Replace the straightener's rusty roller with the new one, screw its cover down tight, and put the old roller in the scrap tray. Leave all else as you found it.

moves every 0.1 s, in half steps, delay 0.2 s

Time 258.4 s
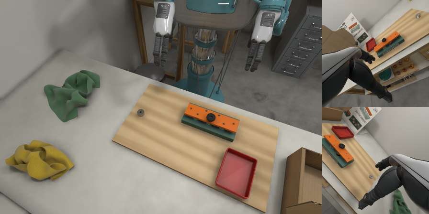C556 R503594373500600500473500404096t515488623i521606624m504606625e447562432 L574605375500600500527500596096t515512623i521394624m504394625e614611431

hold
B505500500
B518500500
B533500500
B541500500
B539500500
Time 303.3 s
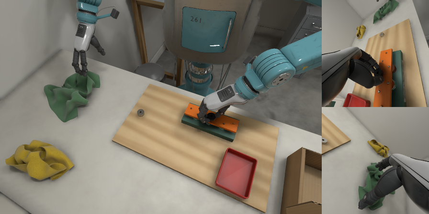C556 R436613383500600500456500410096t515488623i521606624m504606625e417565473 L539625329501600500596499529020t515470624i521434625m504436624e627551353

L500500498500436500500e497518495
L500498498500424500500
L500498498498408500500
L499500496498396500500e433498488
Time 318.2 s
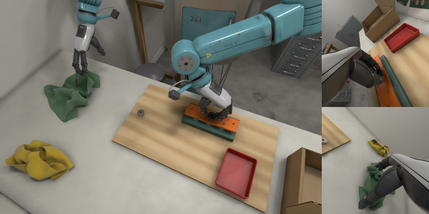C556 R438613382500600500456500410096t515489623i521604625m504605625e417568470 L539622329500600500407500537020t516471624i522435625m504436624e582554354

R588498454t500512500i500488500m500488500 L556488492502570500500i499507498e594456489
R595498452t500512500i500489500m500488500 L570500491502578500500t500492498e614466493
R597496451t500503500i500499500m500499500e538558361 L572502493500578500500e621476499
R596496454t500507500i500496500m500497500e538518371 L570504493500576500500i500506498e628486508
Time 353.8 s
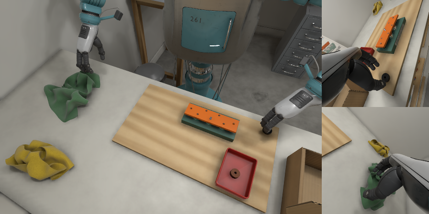C556 R436613383499600501454501411060t515509625i521584625m504584626e417569471 L585627323500600500587500549042t515482624i524425625m506425625e665574376

hold
L500504500
L501520498
L501536498
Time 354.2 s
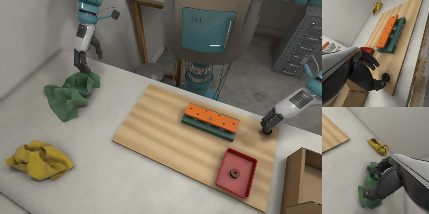C556 R436613383499600501454501411060t515509625i521584625m504584626e417569471 L585627323500600499587500549042t515482624i524425625m506425625e665575376

L501538498
L501534498
L500530500
L500524500
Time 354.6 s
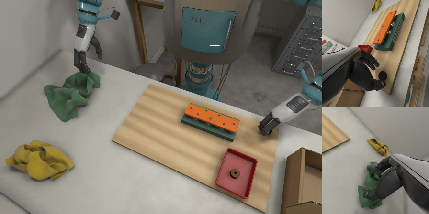C556 R436613383499600501454501411060t515509625i521584625m504584626e417569471 L586634323500600500587500549042t515482624i524425625m506425625e665577375

L500512500
L500504500
hold
hold
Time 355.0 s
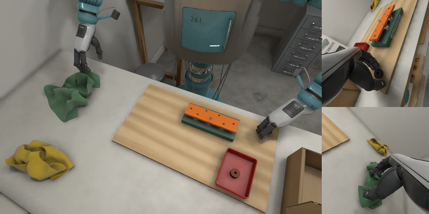C556 R436613383499600501454501411060t515509625i521584625m504584626e417569471 L586638323500600499587500549042t515482624i524425625m506425625e665578375

Lt500497500i500503500m500503500
Lt500491500i500509500m500509500
Lt500488500i500512500m500512500
Lt500489500i500512500m500512500
Lt500491500i500505500m500505500
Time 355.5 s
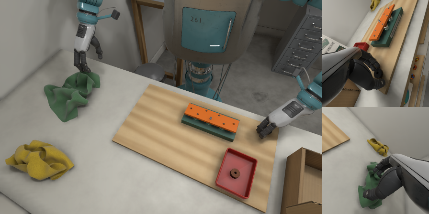C556 R436613383499600501454501411060t515509625i521584625m504584626e417569471 L586638323500600499587500549027t515475624i524433625m506433625e665578375

Lt500500499i500501500m500500499
Lt501493498i499503499m500502498
Lt501488496i499506498m500506497
L500494500t502485495i498507497m500507497
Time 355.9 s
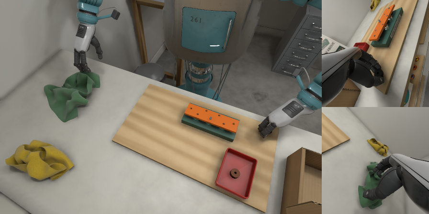C556 R436613383499600501454501411060t515509625i521584625m504584626e417569471 L586638323500600499587500549022t515473624i524436626m506435625e665578375

L500470500500498500500t502486496
L500446500500488500500t502485496i499509498m500508498
L498430500500462500500i499509498
L494430501502436500500t501486496e502476500
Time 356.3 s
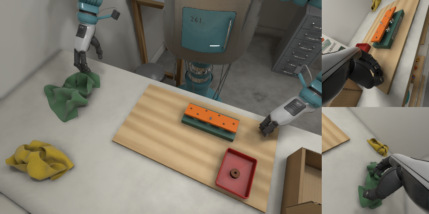C556 R436613383499600501454501411060t515509625i521584625m504584626e417569471 L586632323500600500585500552020t515471624i524436625m506436625e665576376

L478440503500424500500e482478478
L458454504500422500500
L440474507500422500500
L428490507500420500500
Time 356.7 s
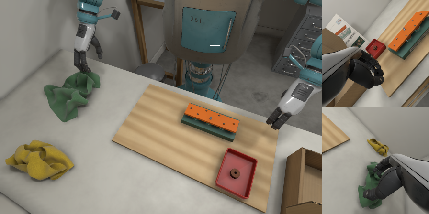C556 R436613383499600502454501411060t515509625i521584625m504584626e417569471 L581620324500600500549500587020t515471624i524437626m506437625e662572371

L424500510500420500500
L422502511500422500500
L423502513500422500500e353494439
L423502513502422500500e349466455
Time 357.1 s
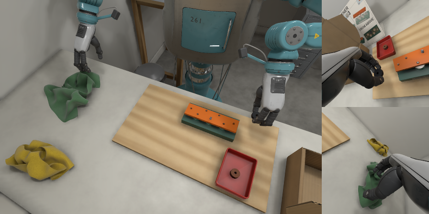C556 R436613383499600502454501411060t515509625i521584625m504584626e417569471 L566618325500600500493500600020t515471624i524437626m506437625e638574355

L423502513501422498500e353446472
L424502510500422498500e355440490
L426500510498422499500e357446506
L431502511500424500500e371454519
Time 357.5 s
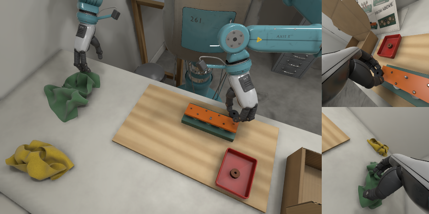C556 R436613383499600501454501411060t515509625i521584625m504584626e417569471 L550619328500600501440500580020t515471624i524437626m506437625e607564348

L449512509500440502500e402472522
L470520503498458500500e437484520
L490516500498478500500e469494510
L496506499
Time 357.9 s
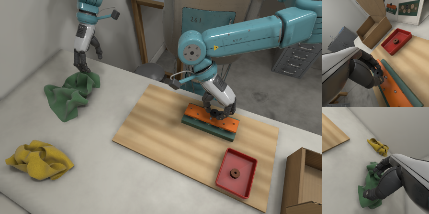C556 R436613383499600501454501411060t515509625i521584625m504584626e417569471 L539621329501600500411500545020t515471624i524437626m506437625e585558352

hold
hold
hold
L502504500
L502508500e499492502
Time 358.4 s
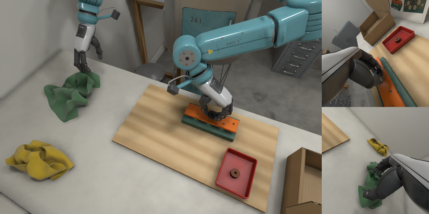C556 R436613383499600501454501411060t515509625i521584625m504584626e417569471 L538622329500600500410500543020t515471624i524437626m506437625e584558353

L500512500e495492503
L498510500e493492504
L500512500
L500510500
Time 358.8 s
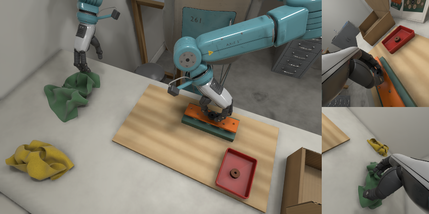C556 R436613383499600501454501411060t515509625i521584625m504584626e417569471 L538624329500600500410500543020t515471624i524437626m506437625e583557353

hold
hold
L500502500500516500500
L500502500500536500500
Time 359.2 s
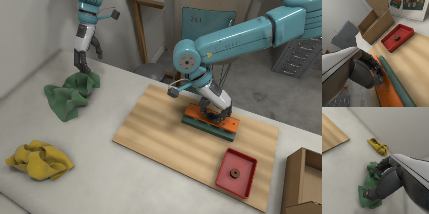C556 R436613383499600501454501411060t515509625i521584625m504584626e417569471 L538625329500600500410500543020t515472624i524437625m506437625e583557353

L500502500500568500500
L502502500502596500500e562468491
L502502500502608500500
L500502500500610502500
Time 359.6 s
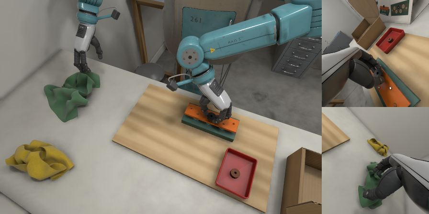C556 R436613383499600501454501411060t515509625i521584625m504584626e417569471 L538625329500600499431501572020t515472624i524437625m506437625e591553352

L500502500500612502500e596482497
L500502500502612500500
L500502500502612500500
L500502500500610502500e591504509
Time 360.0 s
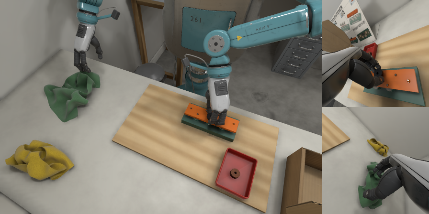C556 R436613383499600501454501411060t515509625i521584625m504584626e417568471 L538625329500600500505500600020t516472624i524437625m506437625e610549351

R500500500 L502502501500596502500
Re500502498 L502504501500582500500e538488511
L502504501502576500500
L502502501502568500500
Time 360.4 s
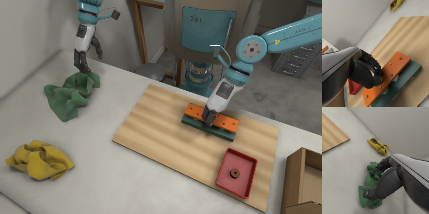C556 R436613383499600501454501411060t515509625i521584625m504584626e417569471 L538625329500600500571500570020t516472624i524437626m506437625e624548353

L500502500500562500500e517530496
L500502500500560500500e522568488
L502502500502564500500
L501504498502572500500
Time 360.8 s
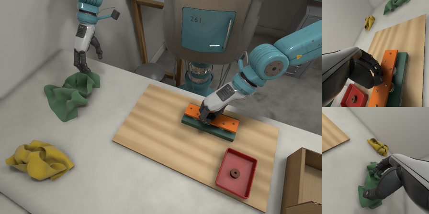C556 R436613383499600501454501411060t515509625i521584625m504584626e417569471 L538625329501600499596500528020t516471624i524437626m506437625e627554353

L502504500502580501500t500486496
L502502500502590501500
L502504500502602500500
L502504500500608498500e398526486
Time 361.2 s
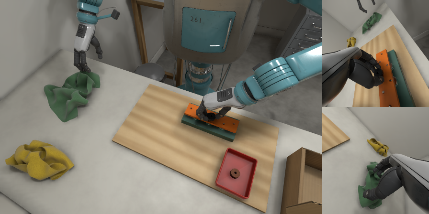C556 R436613383499600501454501411060t515509625i521584625m504584626e417569471 L538625329500600499597500474020t516471624i524437626m506437625e623567350

L502502500500612500500
L502502500500612500500
L502504500501610498500
L500502500501582496500
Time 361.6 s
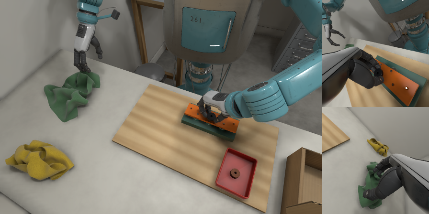C556 R436613383499600501454501411060t515509625i521584625m504584626e417569471 L538625329499600500549500413020t515471624i524437626m506437625e600572348

L500502500500540498500
Le486492501
hold
hold
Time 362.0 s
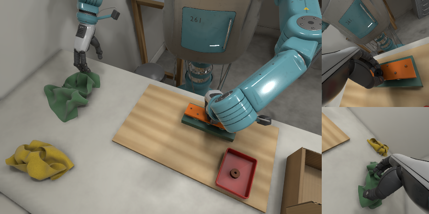C556 R436613383499600501454501411060t515509625i521584625m504584626e417569471 L538625329499600500504500400020t515472624i524437625m506437625e587572351

Lt500486497i499507498m500507497
L502502500500496498500t500493499i499503499m500503499
L502502500500492498500t500500499i500499500m500500501
L502502500500482500500t500501500m500499500
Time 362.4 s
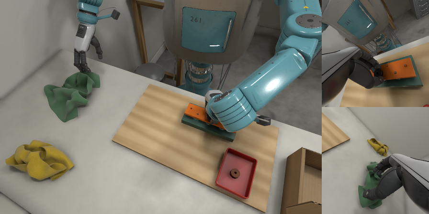C556 R436613383499600501454501411060t515509625i521584625m504584626e417569471 L538625329499600500504500400020t515472624i524437625m506437625e587571351

L500502498500466500500t500501500i500498500m500498500
L501500498500434500500t501502500i500498500m500498499
L502500500500404500500t501503500i500497500m500497500e612496485
L502498500500390500500t501504500i500494500m500494500
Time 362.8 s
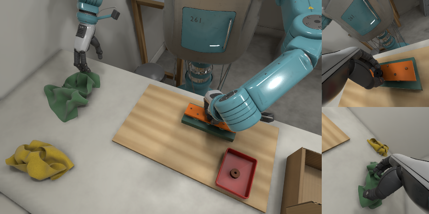C556 R436613383499600501454501411060t515509625i521584625m504584626e417569471 L538625329500600499523500403024t514474624i524435626m506434626e596572349

L500498500500386502500t500502500m500495499e623482505
L498498500500384502500i500497499m500497499
L500498500500388502500i499500500m500500499e585450518
L500496500501406504500i500501500m500501500
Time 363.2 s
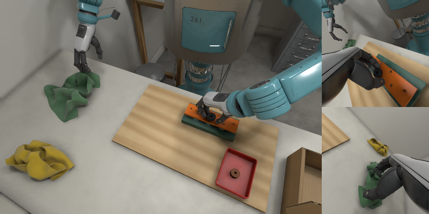C556 R436613383499600501454501411060t515509625i521584625m504584626e417569471 L539626329501600499586498449033t515477624i524429626m506429625e620568349

L500496502501424504500e526438514
L500500502500434502500
L500500500500436500500e492440510
Re502500500 L499498502500438500500e495470505
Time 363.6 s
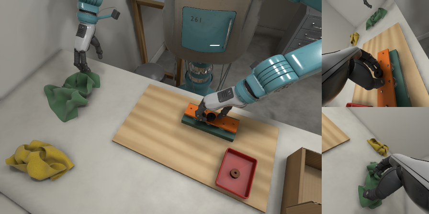C556 R436613383499600501454501411060t515509625i521584625m504584626e417569471 L539625329501600500599499512032t515477624i524430625m506429625e627555352

L499498502500438502500e502506500
L500500500500436502500e502532493
L500500498500420500500e483536488
L499498496500400500500
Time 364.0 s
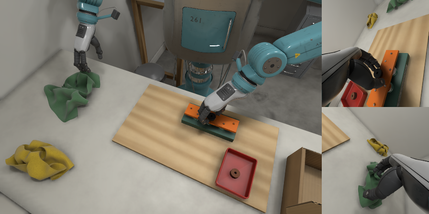C556 R436613383499600501454501411060t515509625i521584625m504584626e417569471 L539625330500600500584500554032t515477624i524430625m506430625e627554352

L497496497498388500500
L498498499498386500500
L500500500500386498500e395500493
L500500500500386498500e393492502
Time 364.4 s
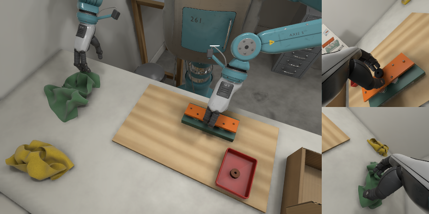C556 R436613383499600501454501411060t515509625i521584625m504584626e417569471 L538625329500600500526500597032t515477624i524430625m506430625e614558349

L500500500500386498500
L500502502500386498500e405522509
L500502502501386498500e411510516
L499500502501388498500e415494523
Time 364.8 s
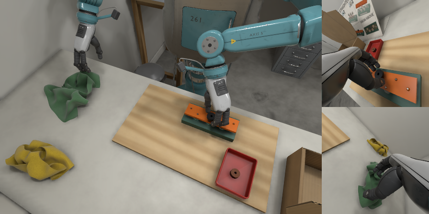C556 R436613383499600501454501411060t515509625i521584625m504584626e417569471 L539625329499600500446500584032t515477624i524430625m506430625e593559350

L499498502500424498500e443492518
L499498502500470500500
hold
L501500498500500500500
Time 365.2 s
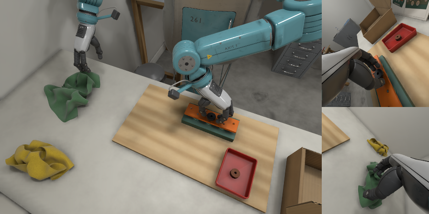C556 R436613383499600501454501411060t515509625i521584625m504584626e417569471 L538625329500600500406500534032t515477624i524430625m506430625e582559353

hold
Li500502500m500501500
L500500500500502500500t500494500i500508500m500506500
L500500500500506500500t500489500i500511500m500511500
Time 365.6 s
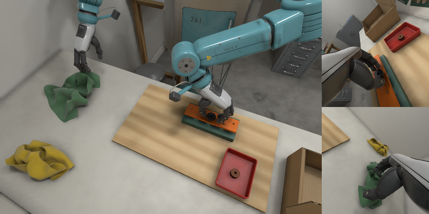C556 R436613383499600501454501411060t515509625i521584625m504584626e417569471 L539625329500600500406500533032t515477624i524430625m506430625e582559353

L500500500500516500500i500506500
L500500500500528500500t500502500m500505500
L500502500500558500500t500495499i499504499m500501499
L500502500500590500500t500489497i498507498m500503498e551468491
